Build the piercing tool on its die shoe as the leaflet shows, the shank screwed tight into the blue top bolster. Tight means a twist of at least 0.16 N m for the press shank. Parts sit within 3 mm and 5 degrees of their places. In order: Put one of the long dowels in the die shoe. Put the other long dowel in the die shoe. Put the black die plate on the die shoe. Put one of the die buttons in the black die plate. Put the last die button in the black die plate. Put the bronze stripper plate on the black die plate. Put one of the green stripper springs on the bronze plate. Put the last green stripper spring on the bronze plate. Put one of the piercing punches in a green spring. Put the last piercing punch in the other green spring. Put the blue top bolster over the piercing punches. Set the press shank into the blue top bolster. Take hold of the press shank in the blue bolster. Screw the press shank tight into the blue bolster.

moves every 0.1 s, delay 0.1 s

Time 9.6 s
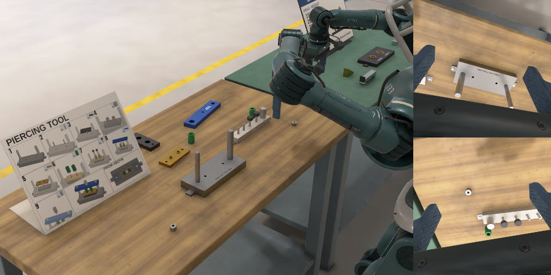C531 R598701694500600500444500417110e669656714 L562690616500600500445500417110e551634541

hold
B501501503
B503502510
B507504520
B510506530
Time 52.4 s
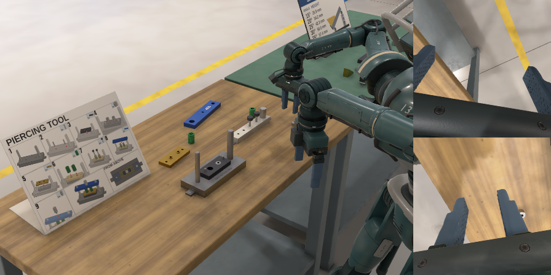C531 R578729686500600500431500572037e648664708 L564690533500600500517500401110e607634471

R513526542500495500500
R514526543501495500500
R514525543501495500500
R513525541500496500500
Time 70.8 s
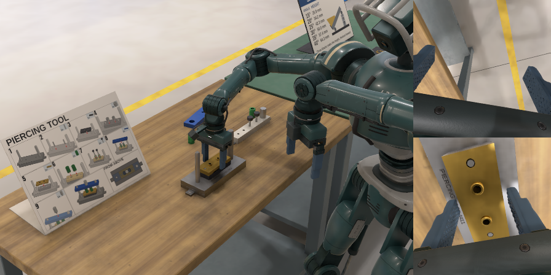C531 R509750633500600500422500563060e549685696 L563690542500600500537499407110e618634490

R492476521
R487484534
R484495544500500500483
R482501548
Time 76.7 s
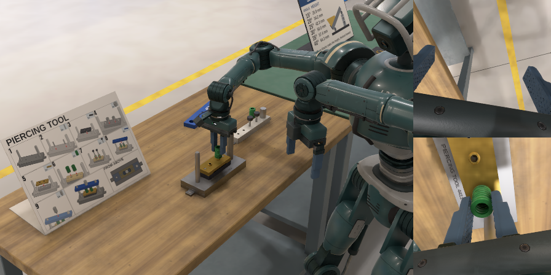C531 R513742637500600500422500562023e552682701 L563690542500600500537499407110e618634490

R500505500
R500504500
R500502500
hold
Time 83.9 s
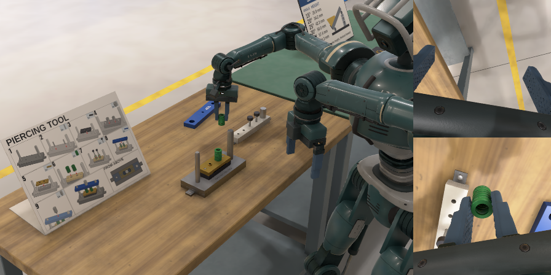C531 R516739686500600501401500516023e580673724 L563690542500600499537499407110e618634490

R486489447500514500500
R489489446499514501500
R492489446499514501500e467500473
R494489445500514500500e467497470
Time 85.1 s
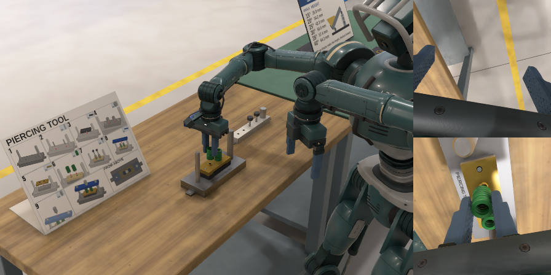C531 R506738628501600500422500562023e545679692 L563690542500600500537499407110e618634490

hold
hold
R500500500
R500502500
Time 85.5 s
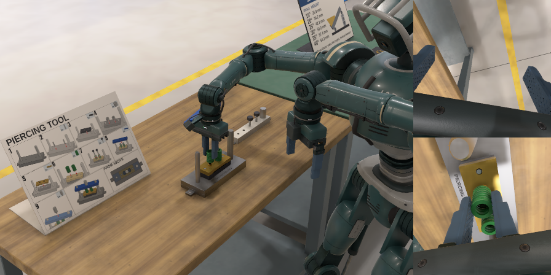C531 R506740628501600500422500562023e545680692 L563690542500600500537500407110e618634490

R499506501
R499508501
R500507501
R500505500
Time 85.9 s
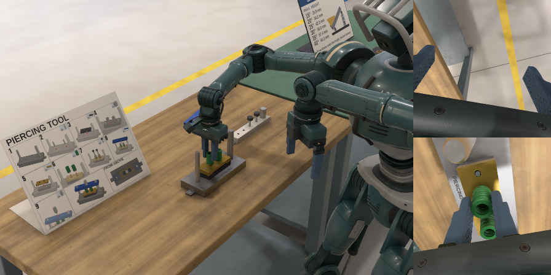C531 R506742628501600500422500562023e545681692 L563690542500600500537499407110e618634490

R500505500
hold
R500502500
hold
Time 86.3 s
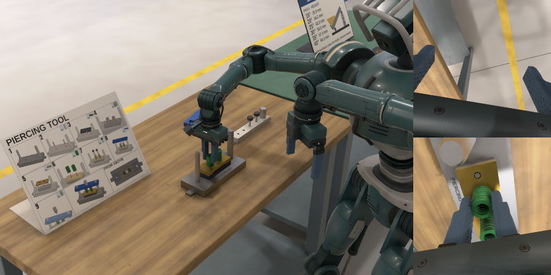C531 R506744629501600500422500562023e545681691 L563690542500600500537500407110e618634490

hold
R500500500500500500510
hold
hold
hold
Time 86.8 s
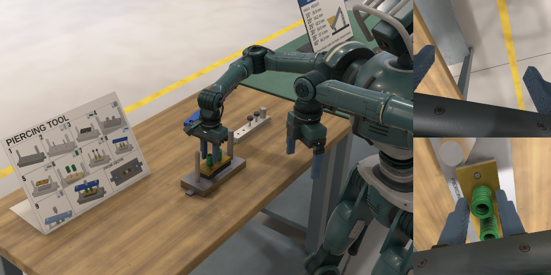C531 R506744629501600500422500562033e545681691 L563690542500600500537500407110e618634490

R500499500
R500493500
R500483500
R500468500
R502456503
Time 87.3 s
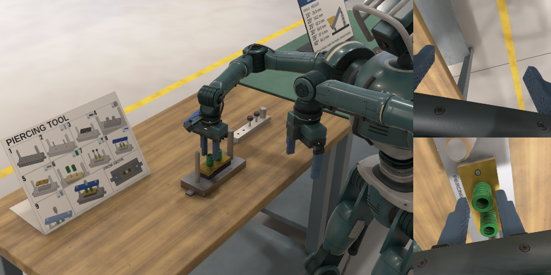C531 R506739629501600501422500562033e545680692 L563690542500600500537499407110e618634490

R507454514
R513462527500500499504
R518480540
R522497547
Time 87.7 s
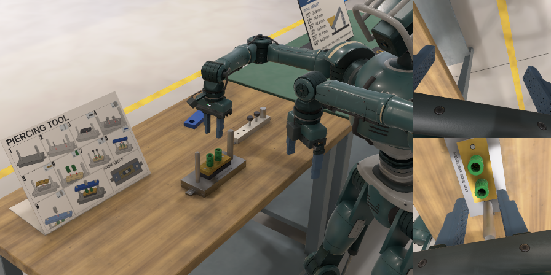C531 R509722636501600500422500562037e548674697 L563690542500600500537500407110e618634490

R524508550500500500500
R524511550
R523511550
R523511550
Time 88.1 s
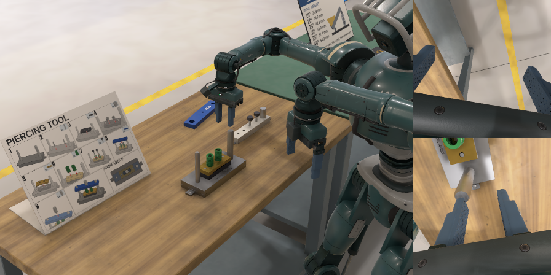C531 R520725657500600500422500562037e564674714 L563690542500600500537500407110e618634490

R524511550
R524511550
R523511550
R523511550
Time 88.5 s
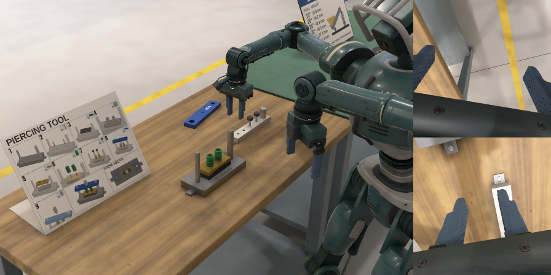C531 R530729678500600500422500562037e584672726 L563690542500600500537500407110e618634490

R524511551e549496512
R524512550e548496508
R522514546e540496504
R519517541
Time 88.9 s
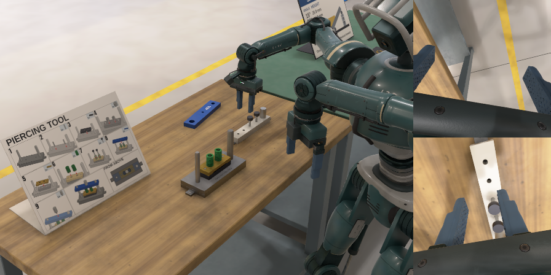C531 R540734699500600500422500562037e605669731 L563690542500600500537500407110e618634490

R511517526500501501500
R505517512
R501510503
R500504500
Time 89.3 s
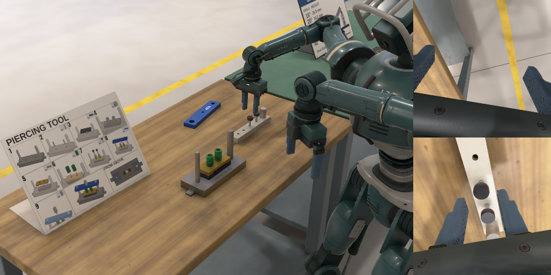C531 R545741709500600500422500563037e614668731 L563690542500600500537500407110e618634490

hold
hold
R500504500
R501508499
R501514499
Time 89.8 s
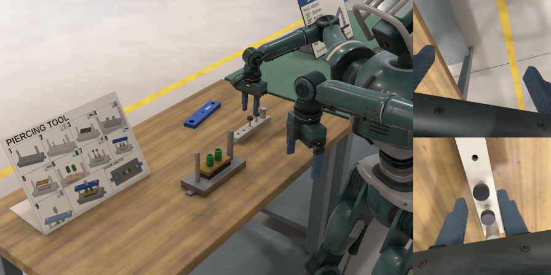C531 R545742708500600500422500563037e613668731 L563690542500600500537500407110e618633490

R500518500
R500515500
R500509500
R500504500
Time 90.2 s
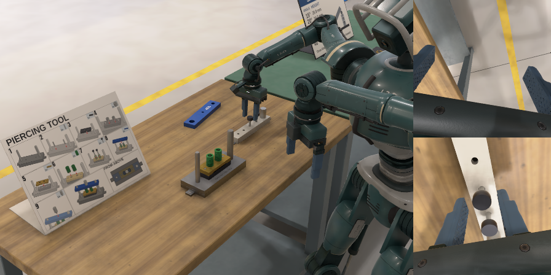C531 R545749708500600500422500563037e611668731 L563690542500600500537499407110e618633490

hold
hold
R500500500500500500463
hold
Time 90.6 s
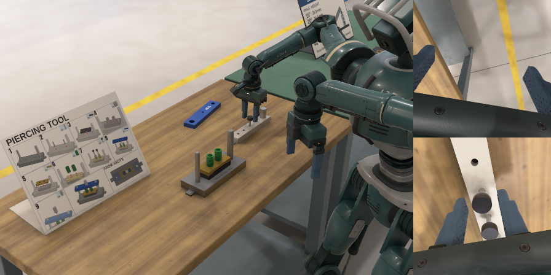C531 R545750708500600500422500563037e611668731 L563690542500600500537500407110e618633490

hold
hold
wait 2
R500499500
R500493500
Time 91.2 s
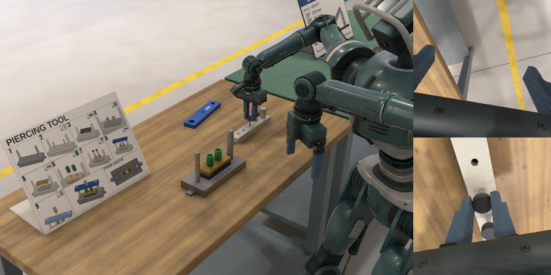C531 R545750708500600500422500563022e611668731 L563690542500600500537499407110e618633490

R499485499
R496473494e503502500
R491465486e496506500
R482470474
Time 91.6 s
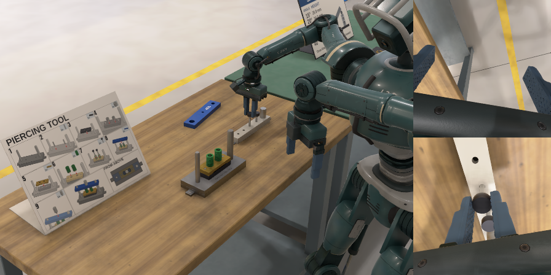C531 R544743707500600500422500563022e612668731 L563690542500600500537499407110e618634490

R473480463
R470486457
R471487455
R473486455
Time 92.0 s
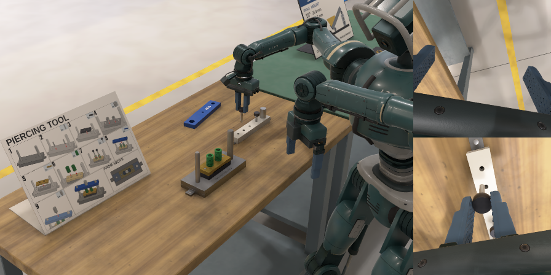C531 R534733694500600500422500563022e599670730 L563690542500600499537499407110e618633490

R474486454
R476486453
R479486452
R483486451
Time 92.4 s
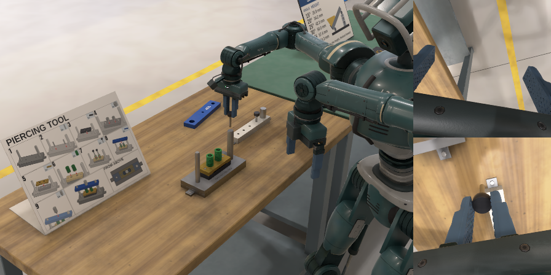C531 R523728674500600500422500563022e579672724 L563690542500600499537499407110e618633490

R485486449
R488486448
R489488449e464498469
R491495454e470497471
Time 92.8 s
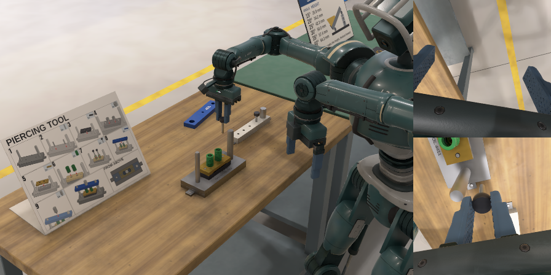C531 R516722653500600500422500563022e562674712 L563690542500600499537499407110e618633490

R493503460
R496511476
R498515491
R500510500
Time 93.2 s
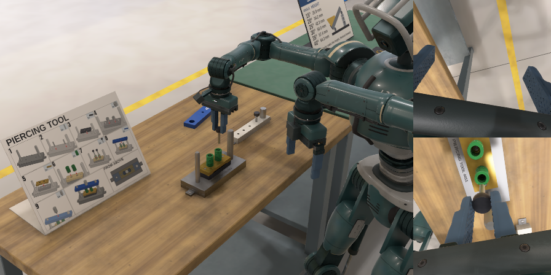C531 R513723637500600500422500563022e551673701 L563690541500600500537499407110e618634490

R500504501
hold
hold
R499504501
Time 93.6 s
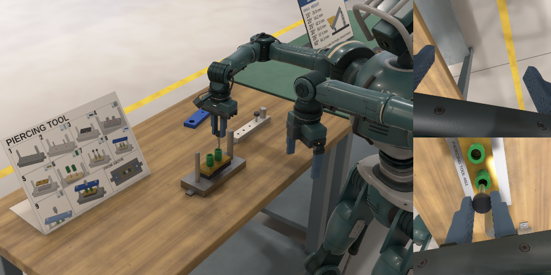C531 R513725637500600500422500563022e551674701 L563690542500600500537500407110e618634490

R499510501
R499518500
R499524500
R500521500
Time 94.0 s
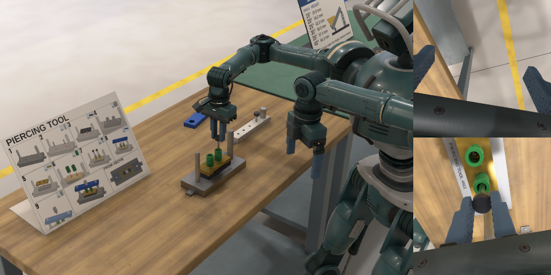C531 R513731637500600500422500563022e551676701 L563690542500600500537500407110e618634490

R500514500
R500509500
R500506500
R500503500
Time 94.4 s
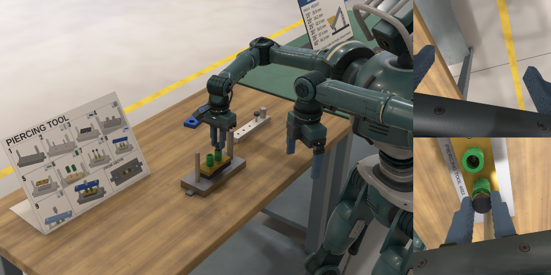C531 R513737637500600500422500563022e551678701 L563690542500600500537500407110e618634490

hold
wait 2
R500504500
R500507500500500500510
R499506500
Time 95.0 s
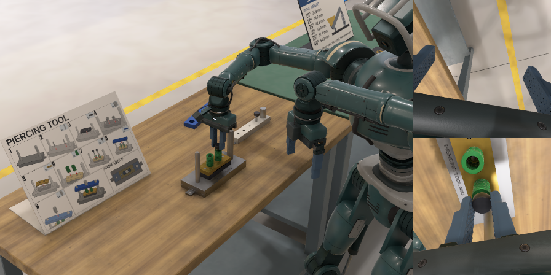C531 R513738637500600500422500563022e551678701 L563690542500600500537500407110e618634490

hold
R500500500
hold
hold
R500493500
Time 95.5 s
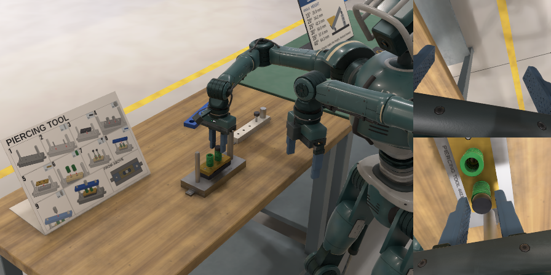C531 R513739637500600500422500563032e551679701 L563690542500600500537500407110e618634490

R501485501
R502472504
R505463511
R512467524
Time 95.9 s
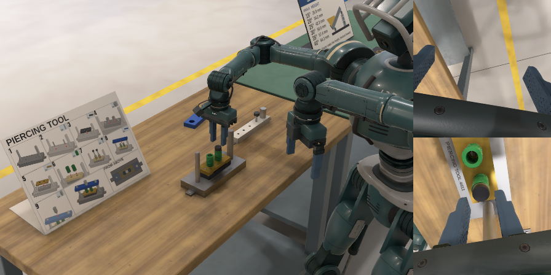C531 R513731638500600500422500563032e552677702 L563690542500600500537500407110e618634490

R518480537500500500505
R522495545
R522504547
R523509547
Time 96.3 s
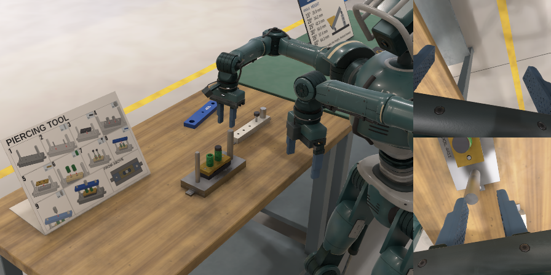C531 R521724654499600500422500563037e563674713 L563690542500600500537500407110e618634490

R523509547
R523509548
R522509548
R523510548e547496516
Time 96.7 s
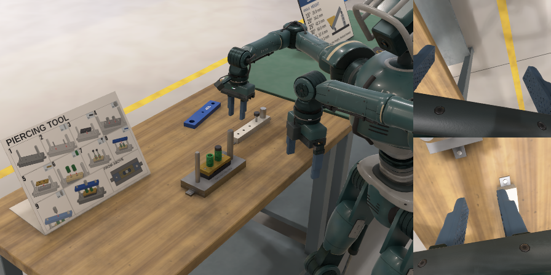C531 R531728674499600500422500563037e582672725 L563690542500600500537500407110e618634490

R523510547
R522509547
R523509548
R523509547
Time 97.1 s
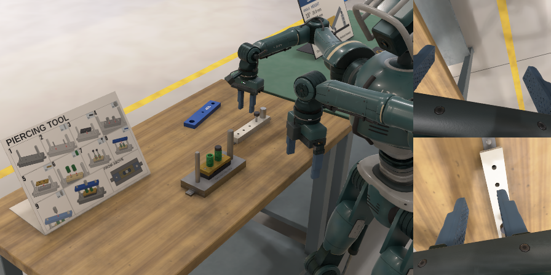C531 R540732694500600499422500563037e603669730 L563690542500600500537500407110e618634490

R522510546e540498500
R521513543
R518515538
R511517524
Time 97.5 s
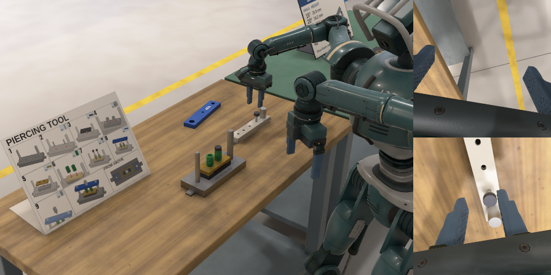C531 R550736713500600499422500563037e620668731 L563690542500600500537500407110e618634490

R504515510
R501509502
hold
hold
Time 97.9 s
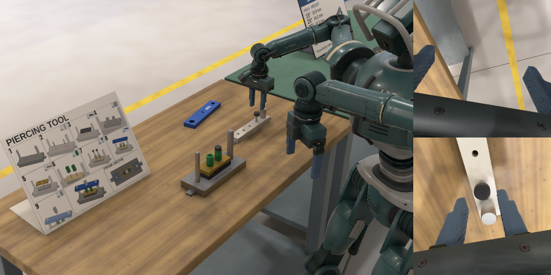C531 R552741717500600500422500563037e623667730 L563690542500600500537500407110e618634490

R500500500
R499501500
R499504500
R500508500
R500514500
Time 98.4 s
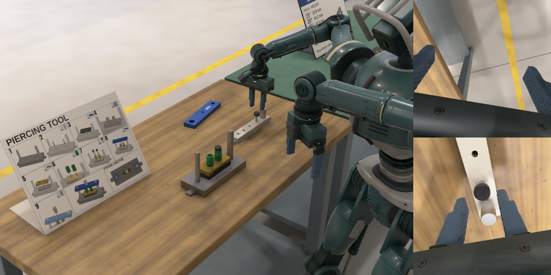C531 R552742717500600500422500563037e623667730 L563690542500600500537500407110e618634490

R500518500e495503501
R499515500501499500500e496503501
R500509500e495504500
R500504500e498503500
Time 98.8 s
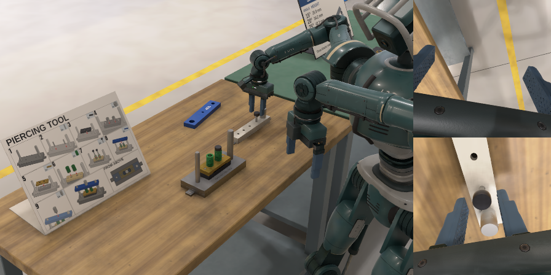C531 R552748717500600500422500562037e621668730 L563690542500600500537499407110e618633490

hold
R500500500
R500500500500500500463
hold
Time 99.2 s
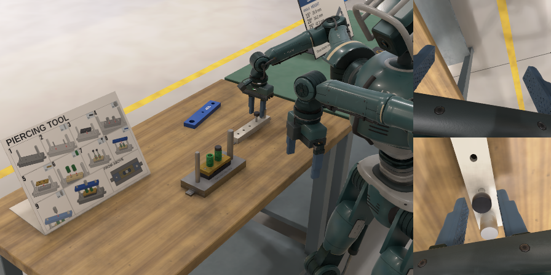C531 R552749717500600501422500562037e621668730 L563690542500600500537500407110e618634490

hold
hold
hold
hold
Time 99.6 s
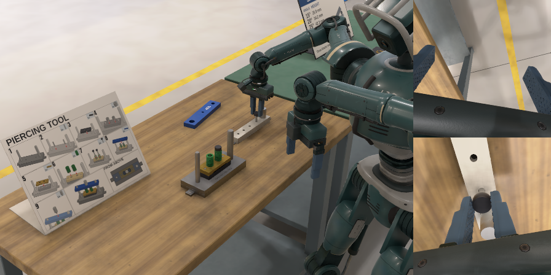C531 R552749717500600501422500562022e621668730 L563690542500600500537500407110e618634490

R500499500
R500493500
R500485499
R496474494
R491467487
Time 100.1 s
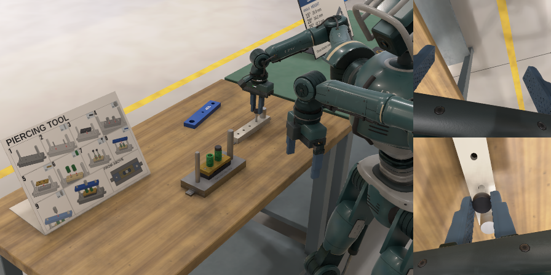C531 R552745717500600501422500562022e622668730 L563690542500600500537499407110e618634490

R482472475
R473482464499500500500
R469488458e456508500
R469490457e455509498
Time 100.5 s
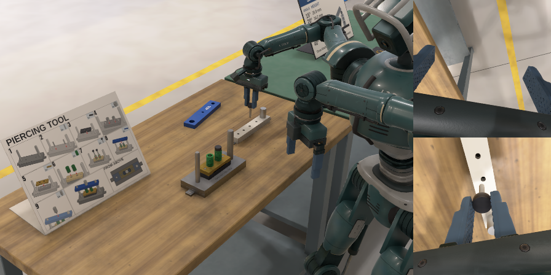C531 R543735705500600500422500562022e614668731 L563690542500600500537499407110e618634490

R470489456e454507495
R471489456e453506492
R472489455
R473489455
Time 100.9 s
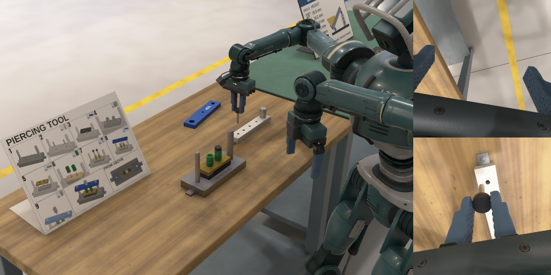C531 R530730687500600500422500562022e595671729 L563690542500600499537499407110e618633490

R475489454
R476489453
R478490452
R480490452
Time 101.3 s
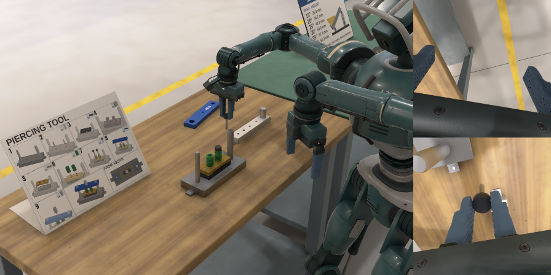C531 R519726667500600500422500562022e575673721 L563690542500600499537499407110e618633490

R482489451
R483489450499500501500
R484489450
R485491451
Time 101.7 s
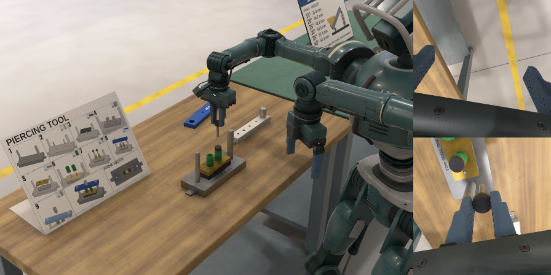C531 R511722646499600499422500562022e558673709 L563690542500600499537499407110e618633490

R487498456e473496466
R489506462
R493513478
R498515492
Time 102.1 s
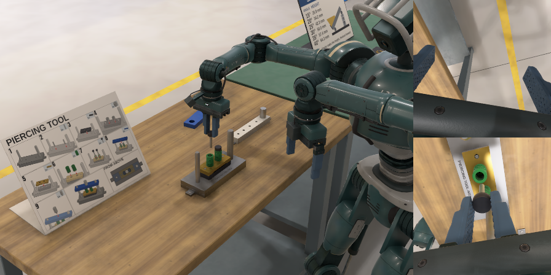C531 R506722629499600500422500562022e546673694 L563690541500600500537499407110e618634490

R500510500
hold
hold
hold
R499504501
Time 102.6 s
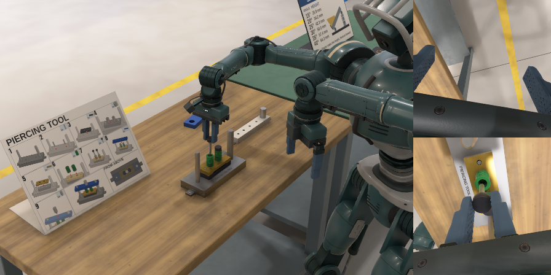C531 R506725628499600499422500562022e545674693 L563690542500600500537500407110e618634490

R499510501501500500500
R499519501
R500524500
R500520500
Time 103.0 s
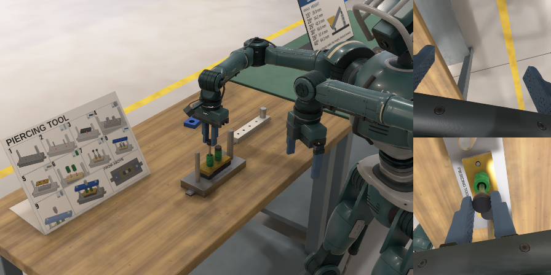C531 R506730629499600500422499562022e545676692 L563690542500600500537500407110e618634490

R500513500
R500508500500500500500
R500506500
R500503500
